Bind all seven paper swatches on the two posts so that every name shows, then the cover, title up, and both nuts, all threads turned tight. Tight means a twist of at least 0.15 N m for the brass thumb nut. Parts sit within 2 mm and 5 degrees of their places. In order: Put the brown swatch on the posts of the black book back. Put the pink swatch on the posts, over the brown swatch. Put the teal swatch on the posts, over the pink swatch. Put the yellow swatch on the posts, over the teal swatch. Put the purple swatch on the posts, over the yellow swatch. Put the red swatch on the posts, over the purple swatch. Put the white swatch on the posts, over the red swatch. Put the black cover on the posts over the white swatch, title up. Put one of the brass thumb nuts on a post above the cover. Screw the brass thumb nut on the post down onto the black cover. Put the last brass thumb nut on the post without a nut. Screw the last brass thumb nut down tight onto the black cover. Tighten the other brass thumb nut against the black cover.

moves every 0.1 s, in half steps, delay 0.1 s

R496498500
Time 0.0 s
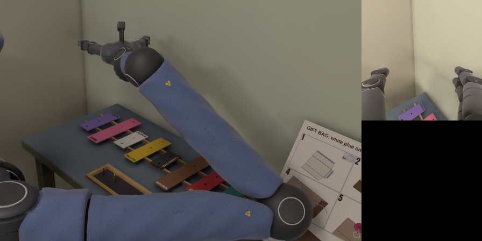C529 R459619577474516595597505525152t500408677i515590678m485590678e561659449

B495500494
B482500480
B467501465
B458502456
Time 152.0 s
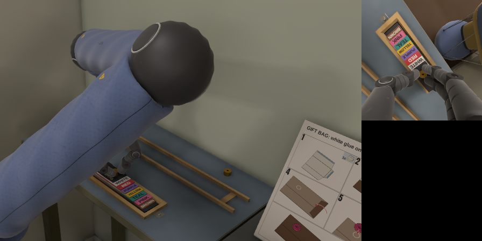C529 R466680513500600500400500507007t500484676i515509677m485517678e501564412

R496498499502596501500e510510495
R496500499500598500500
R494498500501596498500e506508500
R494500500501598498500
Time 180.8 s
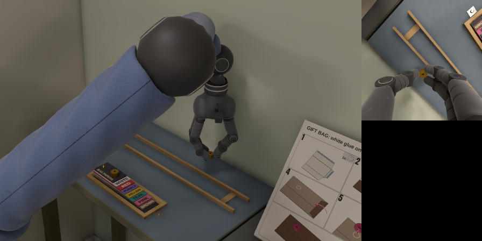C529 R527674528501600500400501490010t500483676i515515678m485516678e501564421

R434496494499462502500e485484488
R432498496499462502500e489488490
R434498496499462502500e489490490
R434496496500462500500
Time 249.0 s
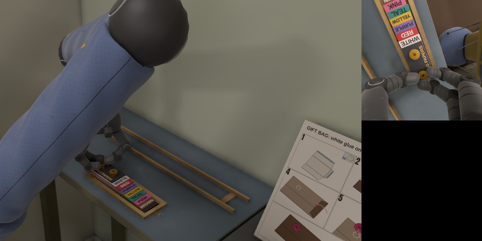C529 R456685523500600500405500470004t500484658i515519660m485501657e492556426

R495500502500524500500e504502501
R495500502500516500500
R495500502500514500500
R495500502500514500500
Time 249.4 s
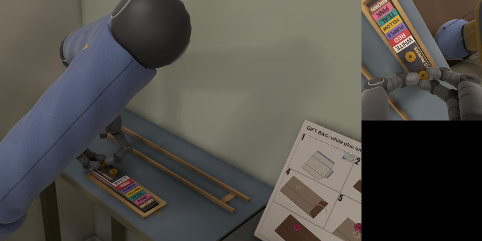C529 R456685523500600500401500484004t500484658i515519660m485501657e492556426

R495500502501514498500
R495500502503514499500
R495500502502514501500
R495500502500514500500t500508496
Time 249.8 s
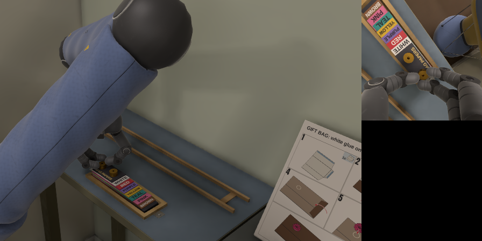C529 R456685523500600500400500493004t500484658i515519660m485501657e493556426

R495500502500514500500
R495500502500516500500
R495500502500516500500e501502496
R495500502501514498500
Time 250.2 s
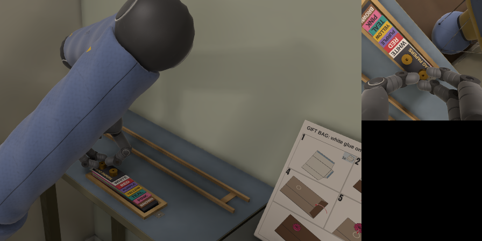C529 R456685523500600499400500503004t500484658i515519661m485501657e493557426

R495500502501514498500
R495500502502514501500
R496500501502514501500
R496500501500514500500
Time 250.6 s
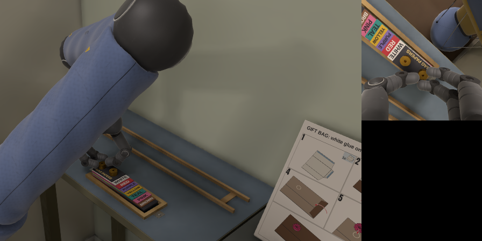C529 R456685523500600500401500513004t500483658i515519661m485501657e493557426

R495500502500516500500
R495502502500522500500
R496500501500530500500t500508497i500488494
R496500501500528500500e504502499
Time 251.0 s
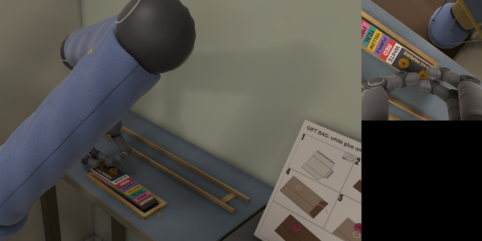C529 R456685523500600499404500528004t500483658i515519661m485501657e494558426

R496500501503516499500
hold
R496500501500502500500
hold
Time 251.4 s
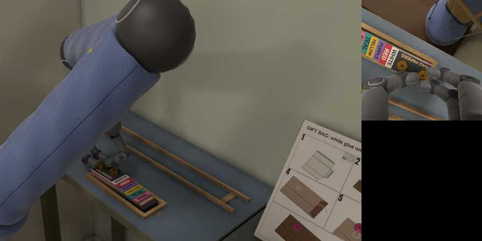C529 R456685523500600500406500534004t500483658i515518661m485501657e494557426

hold
R497498501500500500500
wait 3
R497498501500500500500
hold
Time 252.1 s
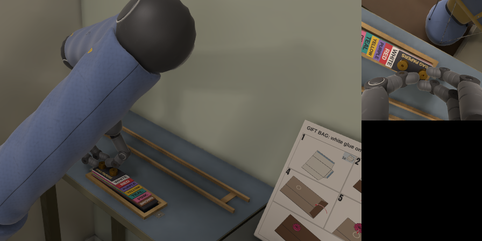C529 R457685523500600500406500533004t500484659i515519661m485501657e494557426

hold
hold
R497498501500500500500
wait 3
Rt500506497i500490494
Rt500502499i500496498
Rt500499500i500501500m500501500
Rt500498500i500502500m500502500
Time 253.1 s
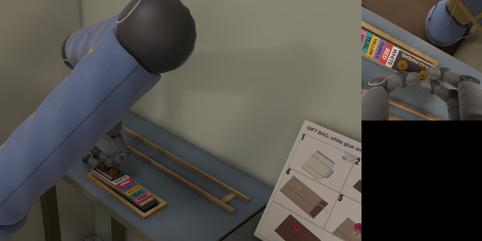C529 R457685523499600500406500533004t500483659i515519661m485501657e494557426

Rt500497500i500504500m500504500
Rt500496499i500505500m500505500
Rt500492501i500506500m500516502
Rt500495500i500502499m500516503
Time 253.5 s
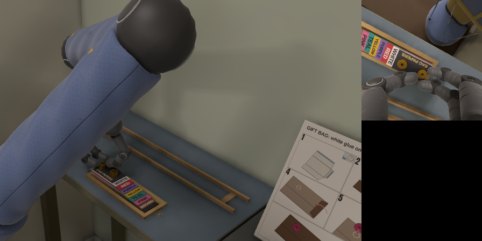C529 R457685523499600500406500533012t500479659i515523661m485505657e494557426

Rt500498500i500498499m500513503
Rt500501499
Rm500503501
Rt500501500
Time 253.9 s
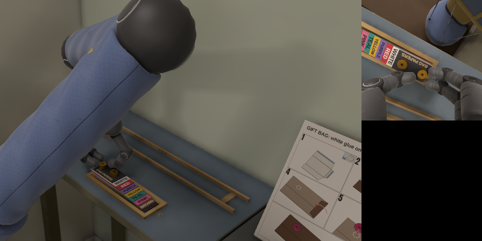C529 R457685523500600500406500533023t500476658i515522660m485520660e494557426

hold
Rm500501500
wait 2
R496486501501502498500
R494474500501498498500
R494478500500466500500
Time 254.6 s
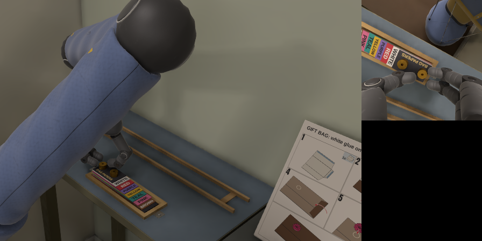C529 R457683523500600500406500534023t500477659i515522660m485522660e493556425

R496490501500426500500e490492492
R497498501500406500500e486488497
R497498501498402499500
R497498501498402499500e490492499
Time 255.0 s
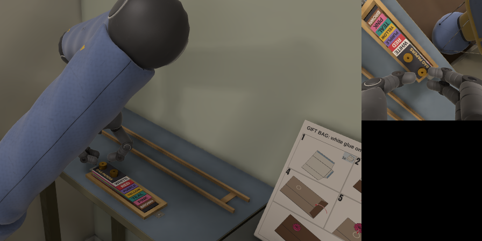C529 R456682523500600500402500481023t500477659i515522660m485522660e490554424

R497500501500402500500
R497498501500402500500e489492496
R498498499498402499500
R497498501498402499500e486488497
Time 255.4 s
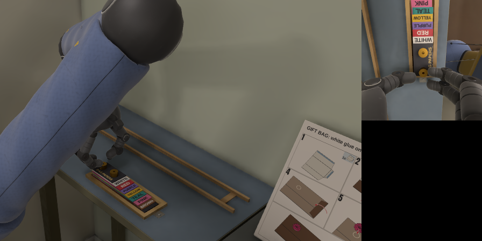C529 R456682523500600500439500421023t500477659i515522660m485522660e487552424

R503498492500424500500
R513496479500454500500
R520496471500474500500
R523498470500480500500
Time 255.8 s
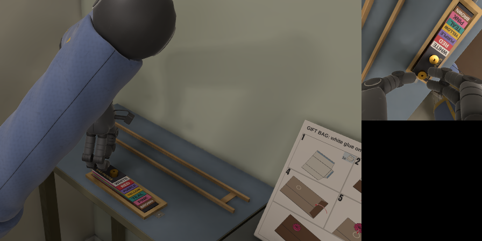C529 R458682520500600500482500402023t500477659i515522660m485522660e487551419

R520498471500480500500e502500465
R520496473498482499500e499500466
R513496481499486497500e501502477
Re504504489
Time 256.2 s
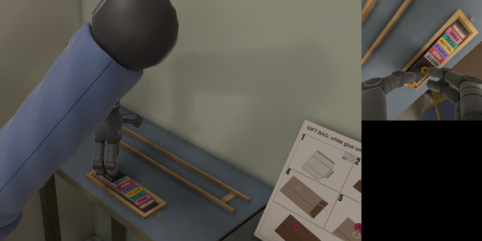C529 R463681514500600500496500400023t500477659i515522660m485522660e487552412

hold
hold
R496502499
R496508499
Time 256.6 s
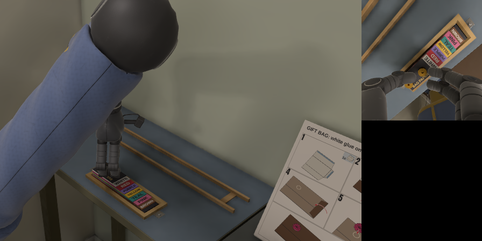C529 R464681514500600500498500400023t500477659i515522660m485522660e487552412

R497514501
R497516501
R497512501
R497508501
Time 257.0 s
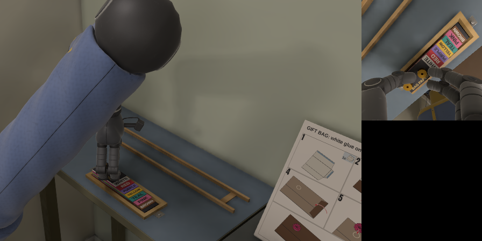C529 R464685513500600500498500400023t500477659i515522660m485522660e489553414

hold
hold
hold
Rt500505500i500495500m500495500
hold
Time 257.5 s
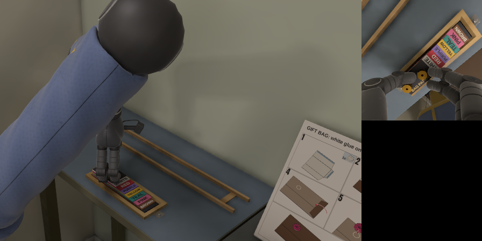C529 R463686513500600500498500400022t500477659i515522660m485522660e489553415

Rt500505500i500495500m500495500
Rt500499500i500495500m500495500
Ri500500499m500495500
Ri500500499m500495500
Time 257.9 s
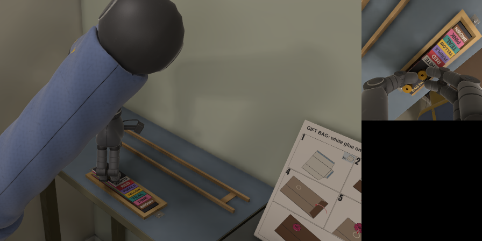C529 R464686513500600500498500400014t500480659i515518661m485515660e489553415

Rm500495500
Rm500495500
Rm500495500
Rt500503499i500498499m500500499
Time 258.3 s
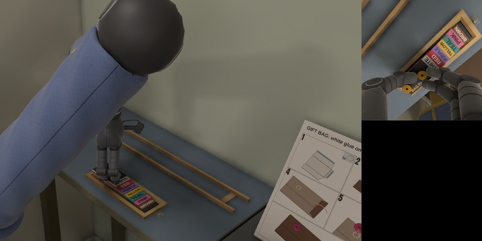C529 R464686513500600500498500400012t500479659i515518660m485510660e489553415

Rt500505498i500496498m500499498
Rt500505498
R498498499500510500500t500505498i500495498m500498499
R497498501500524500500e503502497
R497498501500534500500
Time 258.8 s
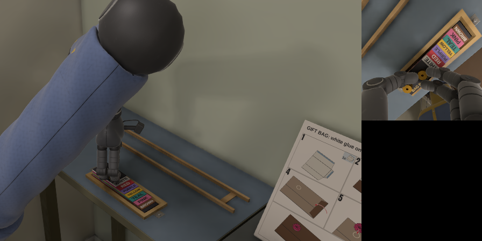C529 R464686513500600500493500400009t500481658i515518660m485508658e489553415

R497498501500538500500t500505498i500494498m500499500
R497498501500540500500e507506498
R497498501500540500500
R496498501500538500500i500494497m500498499
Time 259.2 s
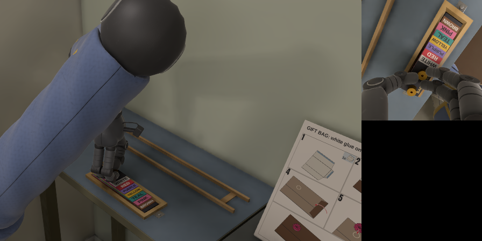C529 R464686514500600500465500406008t500482658i515517660m485507658e490554415

R497498501502540501500t500506497i500493497m500497499e508506496
R497500501502538501500t500507496i500492496m500496498
R497500501501538498500
R497500501500538500500t500508497i500491496
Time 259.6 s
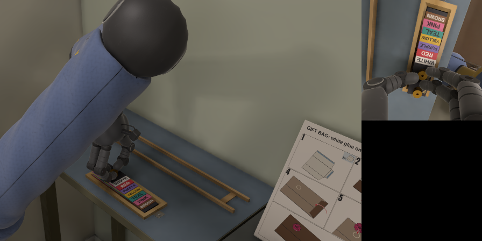C529 R464685514500600500440500420007t500482658i515518660m485505658e491554415

R497500501500540500500t500509496i500490495
R497500501500540500500e504506499
R497500501500540500500
R497500501500540500500
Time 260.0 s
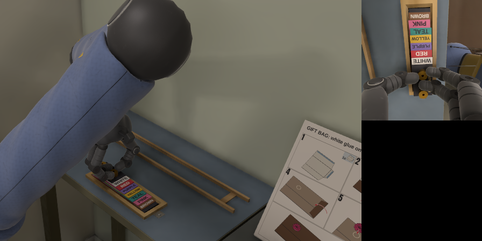C529 R464685514500600500420500440006t500483658i515518660m485504657e492555415

R497500501501540498500
R495500502501530498500
R495500502500514500500
hold
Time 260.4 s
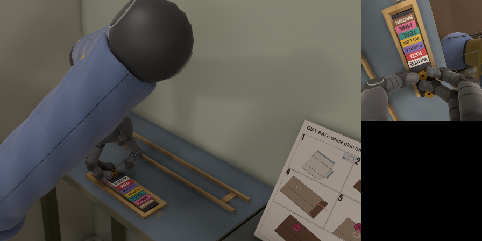C529 R464685514500600500408500462006t500483658i515518660m485504657e493556415

hold
R497498501
Rm500500501
hold
hold
R497498501i500489494
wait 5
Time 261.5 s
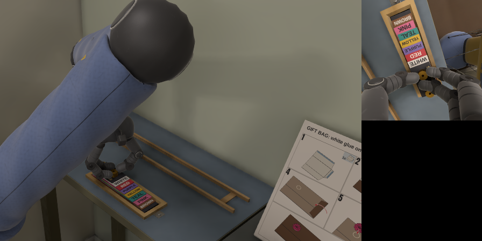C529 R465685514500600500408500462005t500483658i515518661m485504657e493556415

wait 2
Rt500506497i500490495
Rt500502499i500496498
Rt500499500i500501500m500501500
Rt500498500i500502500m500502500
Rt500497500i500504500m500504500
Rt500496500i500505500m500505500
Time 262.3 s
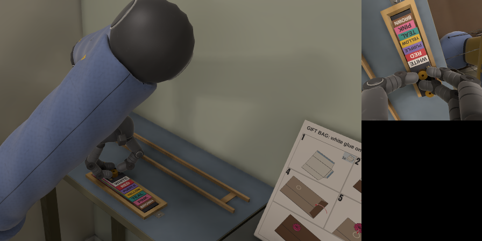C529 R465685514500600500408500462009t500481658i515520661m485505657e493556415

Rt500493501i500505500m500514502
Rt500495500i500501499m500514502
Rt500499500i500499499m500511502
hold
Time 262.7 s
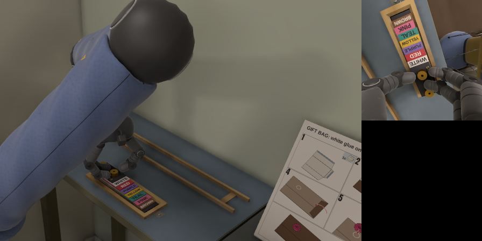C529 R465685514500600500408500462023t500475659i515523660m485519659e493556415

hold
R496498501i500499500m500501501
R494498500500498500500
R494498500500472500500
R494496500500440500500e496496494
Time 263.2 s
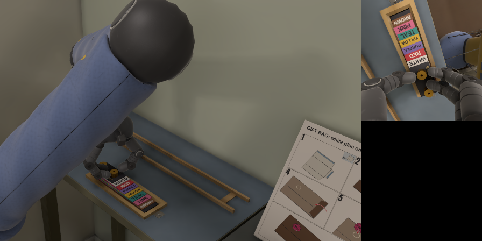C529 R464685514500600500411500455022t500477659i515522660m485521660e493556415

R496496501500424500500
R496496499500422500500e494494494
R497498497500422500500
R497500497500422500500e495496496
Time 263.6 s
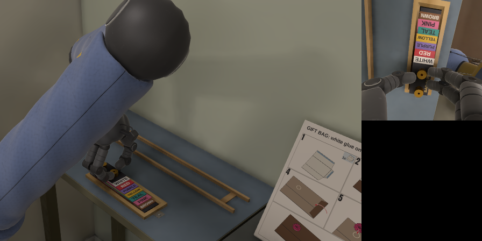C529 R464685514500600500449500414022t500477659i515522660m485521660e491555414

R496502499498420499500
R496500499498426499500
R496498499500450500500e498500495
R498498499
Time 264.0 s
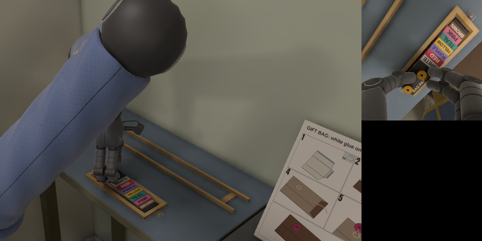C529 R463686513500600500497500400022t500477659i515522660m485521660e490554414

hold
hold
Rt500505500i500495500m500495500
hold
Ri500495500m500495500
